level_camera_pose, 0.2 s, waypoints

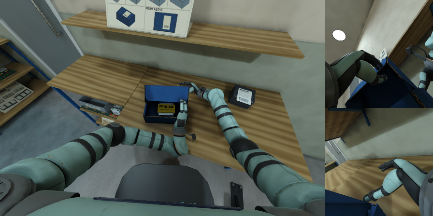R 116 506 487, -93 38 5, 5 0 100, 81, tips 13 -10 102, 18 88 105, 3 90 105. L 94 430 313, 6 8 100, 0 100 -8, 26, tips 12 -21 104, 18 -59 105, 4 -60 104. Base. Head 3 49. Camera 1364, -1 83 56, 100 1 0
R529626372407538505505500600081t500500500i500500500m500500500 L524608328506508600500600492026t500500500i500500500m500500500 B500500500 E500500

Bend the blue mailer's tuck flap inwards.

R529627372t499499499i500502500 L523605322509522597498598478054t500516500i500481500m501484500 B500499500 E502501
